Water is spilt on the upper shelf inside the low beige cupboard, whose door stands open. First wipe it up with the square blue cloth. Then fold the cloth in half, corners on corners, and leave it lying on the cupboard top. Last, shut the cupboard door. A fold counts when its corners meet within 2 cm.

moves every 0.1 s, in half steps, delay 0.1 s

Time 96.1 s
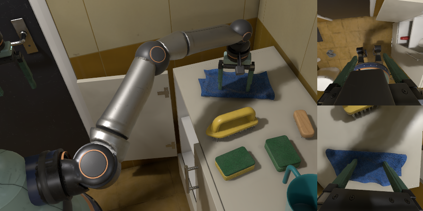C548 R542707446499600501401499517080e482635410 L385655411500600500598500521080e324608376

R495502481e487484499
R494500483498496499500
R496500488
R498500493500498500500
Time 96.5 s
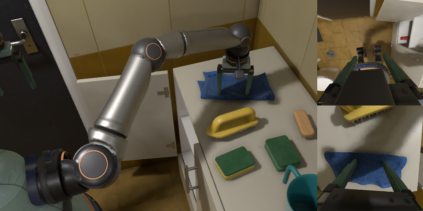C548 R541708443500600500401500514080e480633410 L385655411500600500598500521080e324607376

hold
hold
hold
R499496497
R498494495
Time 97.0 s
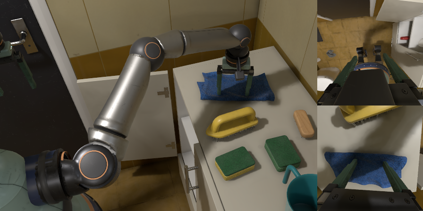C548 R541707442500600501401500514079e479632410 L385655411500600500598500521080e324607376

R498492493
R499494491500498500500
R497496490
R496498490500498500500
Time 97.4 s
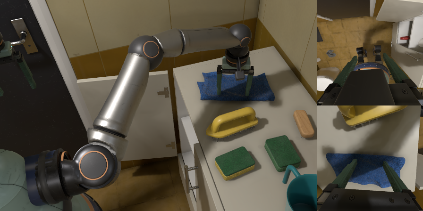C548 R541706440500600501401500513080e478630410 L385655411500600500598500521080e324607376

R497500490
R498500488500496500500
R497500490
R497500492
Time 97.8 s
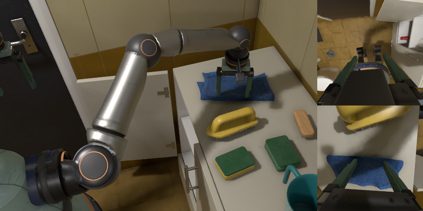C548 R540706438500600501401500511080e477629410 L385655411500600500598500521080e324607376

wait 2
R500500500
hold
R500498500500498500496
R497488503500488500500
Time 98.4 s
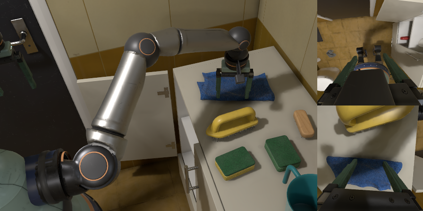C548 R540706437500600501401500511080e476628409 L385655411500600500598500521080e324607376

R491478507500478500490
R482468512501462498492
R476466516501446498492
R473474519500440500500
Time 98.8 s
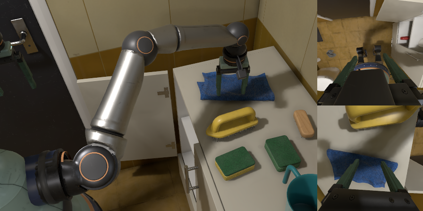C548 R538701439500600501400500493068e475625409 L385655411500600500598500521080e324607376

R473488519500438500493e492482493
R474494518500438500500e493482491
R474494518501436498494e490484494
R473494519501436498500e489486496
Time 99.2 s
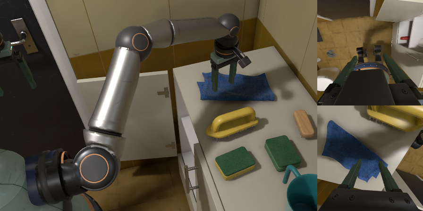C548 R533698442500600501411500454053e472621407 L385655411500600500598500521080e324608376

R473496519500438500494e491488494
R474496518500438500500
R474498518500438500496
R476504516498438499500
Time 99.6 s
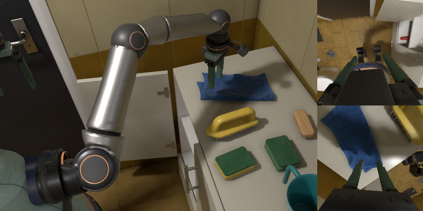C548 R526697447500600500448500415041e470618406 L385655411500600500598500521080e324607376

R479512515496436499496
R481516514494438500500
R483516515494440500497
R483516515494440500500
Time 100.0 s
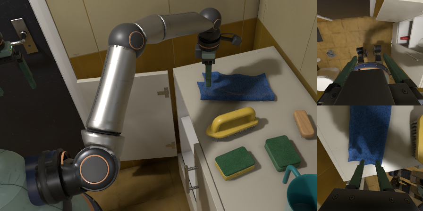C548 R522698450500600498487498401033e469619407 L385655411500600500598500521080e324607376

R483514515494442500500
R487512510496456499500e490510509
R493508506498472499500e487510510
R497502503500486500500e491506507
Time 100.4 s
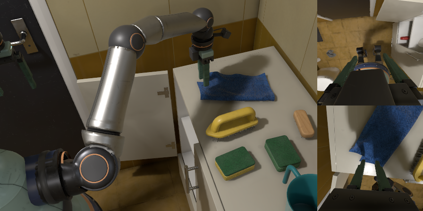C548 R518702453503600493533492406030e468621409 L385655411500600500598500521080e324608376

R499500502500496500500
hold
hold
R499510502500498500500
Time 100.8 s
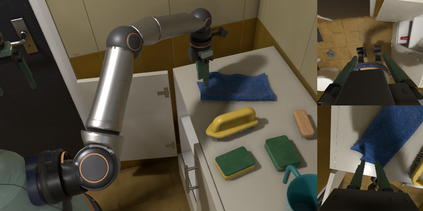C548 R517702454504600492539492408030e467622410 L385655411500600500598500521080e324608376

R500520506500494500500
R499526508500494500500
R502526507500494500500e495520513
R501522503e493518512
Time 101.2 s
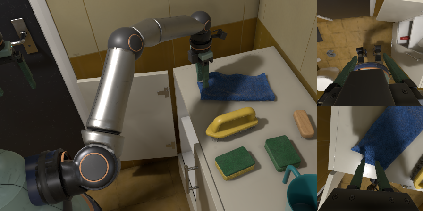C548 R517706455504600492542492410030e467624411 L385655411500600500598500521080e324608376

R499514502e496510505
R499508502502500501497e499504502
R500504500502500501509
R500504500500500500500
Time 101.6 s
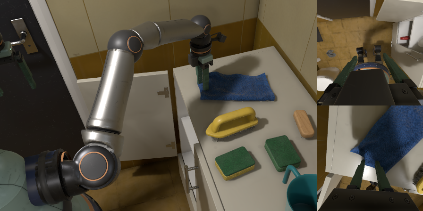C548 R517709455504600493544492411029e466627413 L385655411500600500598500521080e324608376

hold
hold
hold
R499504497500502500504
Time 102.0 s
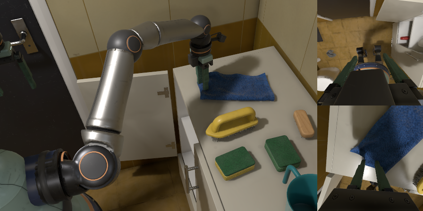C548 R517709455504600493544492411029e466627413 L385655411500600500598500521080e324607376

R500504496500506500508
R500504494499508502500
R503504493499506502505
R503504493500506500500
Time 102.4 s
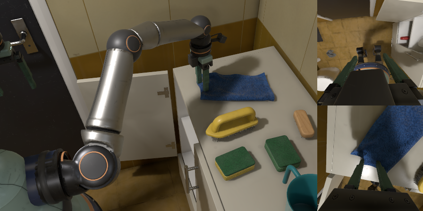C548 R517709455504600493541492409037e466627413 L385655411500600500598500521080e324607376

R501504492500508500504
R501502492500508500500
R500502494499508502504
R500504494499508502500
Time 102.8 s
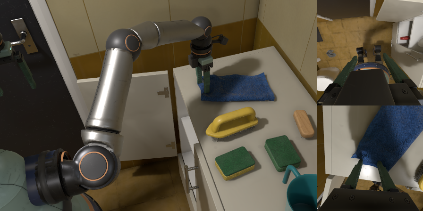C548 R517709453503600493536492407048e465626412 L385655411500600500598500521080e324607376

R502504494500506500500
R501502496500504500500
hold
hold
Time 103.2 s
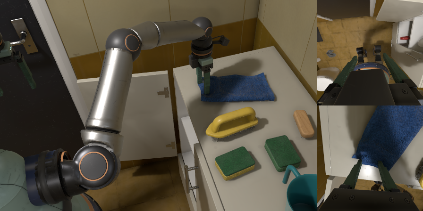C548 R518709453503600493533493406048e465626412 L385655411500600500598500521080e324607376

R500502496500502500505
R500504494500504500510
R500504494
R502502494500504500505
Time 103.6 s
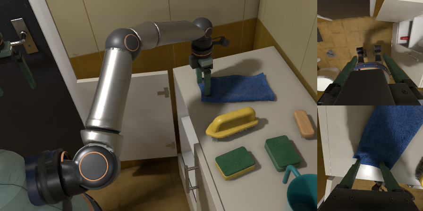C548 R517709452503600493532493405058e465626412 L385655411500600500598500521080e324607376

R503502493502504501500
R501502492502504501505
R501502492500504500500
R500502494500504500504
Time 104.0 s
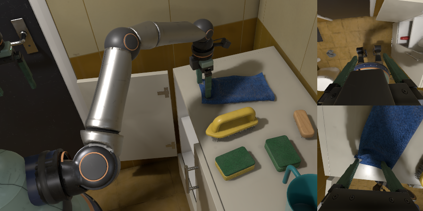C548 R518709451502600494530494405068e465625412 L385655411500600500598500521080e324607376

R502502494
R501502496502502501500
R501502498
R501502498500502500500
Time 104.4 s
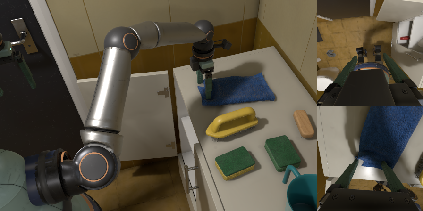C548 R518709450502600495528494404072e465624411 L385655411500600500598500521080e324607376

hold
hold
R498496499502498501497
R496492499504494501490
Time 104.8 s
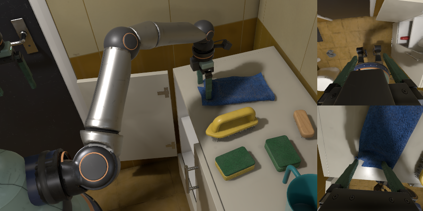C548 R518709450502600494527494404072e465624411 L385655411500600500598500521080e324607376

R497492497504492501500
R498494493502490501491
R499498491500488500500
R500500489498486499490
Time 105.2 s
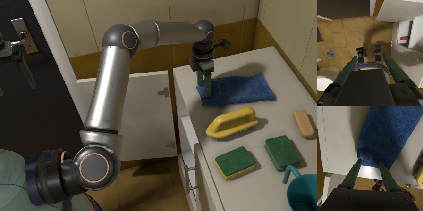C548 R518707448501600497533496406052e464621410 L385655411500600500598500521080e324607376

R502500490498488499500
R502500490500488500500
R501504492498492499500
R500506496496496499500
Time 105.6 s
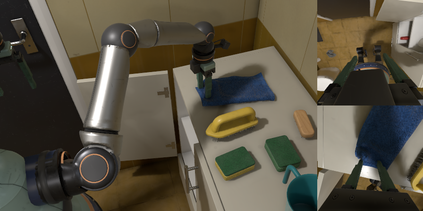C548 R518707446502600496542495409043e464620409 L385655411500600500598500521080e324607376

R500508500496498499500
R500508500
R501506498498500499500
hold
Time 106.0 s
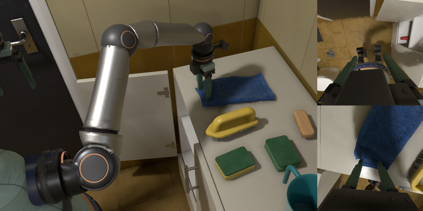C548 R518709446503600494543493410043e464621410 L385655411500600500598500521080e324607376

hold
R501504498500500500504
R501504496500500500508
R502504494
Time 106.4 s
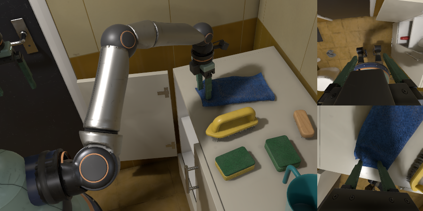C548 R518709446503600494543493410049e464621410 L385655411500600500598500521080e324607376

R502504494500502500504
R502502494
R502502494500502500504
R502504494
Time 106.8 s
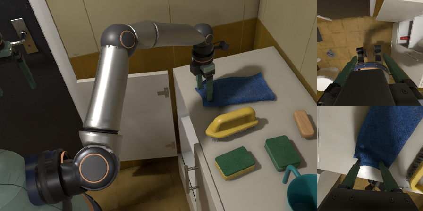C548 R518709445503600494543493410058e464620410 L385655411500600500598500521080e324607376

R502504494500502500504
R502502494
R501502496499502502500
R501504496
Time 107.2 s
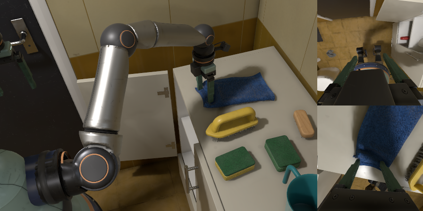C548 R518709444503600494542493409062e464620409 L385655411500600500598500521080e324607376

R501504498500502500500
hold
hold
R501498498
